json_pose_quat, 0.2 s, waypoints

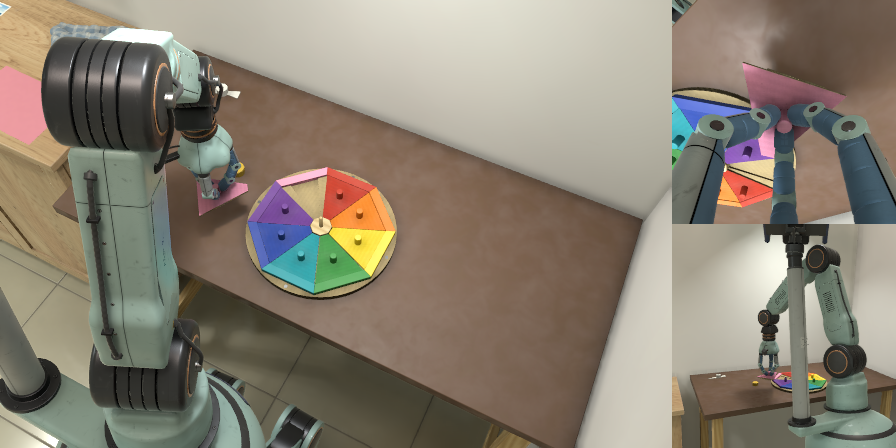R 312 147 94, -3 -3 -100, 90 43 -4, 8, tips 0 -12 147, 11 6 147, -10 6 146. Base. Camera -188 -351 1025, 48 24 -84, 45 -89 0
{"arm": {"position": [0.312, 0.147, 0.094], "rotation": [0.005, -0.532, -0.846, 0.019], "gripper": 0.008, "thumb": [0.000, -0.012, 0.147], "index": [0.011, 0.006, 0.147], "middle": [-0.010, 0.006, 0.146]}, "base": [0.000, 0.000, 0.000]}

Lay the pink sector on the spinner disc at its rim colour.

{"arm": {"position": [0.337, 0.117, 0.093], "rotation": [0.000, -0.666, -0.745, 0.027], "gripper": 0.000, "thumb": [0.000, -0.004, 0.143], "index": [0.001, 0.000, 0.141], "middle": [-0.002, 0.001, 0.141]}}
